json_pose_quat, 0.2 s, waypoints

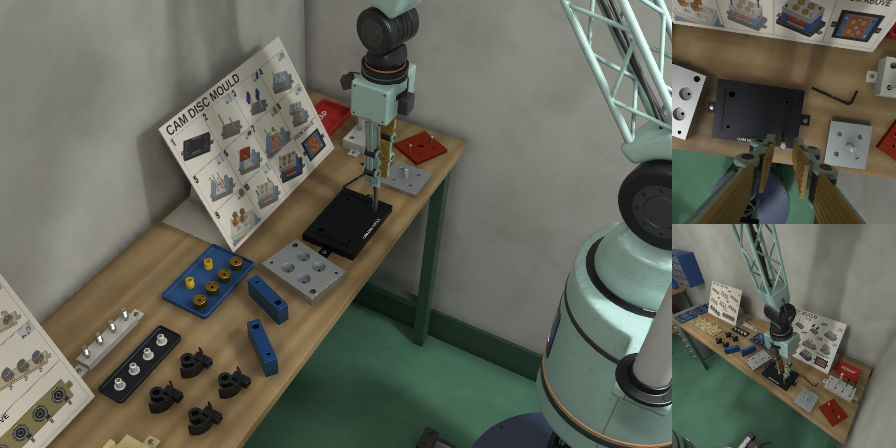R 590 -131 125, 1 0 -100, 0 -100 0, 28. Camera 54 994 1122, 36 -64 -68, -87 -50 1
{"arm": {"position": [0.590, -0.131, 0.125], "rotation": [0.000, -1.000, 0.000, -0.004], "gripper": 0.028}}

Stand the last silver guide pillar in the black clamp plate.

{"arm": {"position": [0.608, -0.156, 0.166], "rotation": [0.001, -1.000, 0.001, -0.003], "gripper": 0.030}}
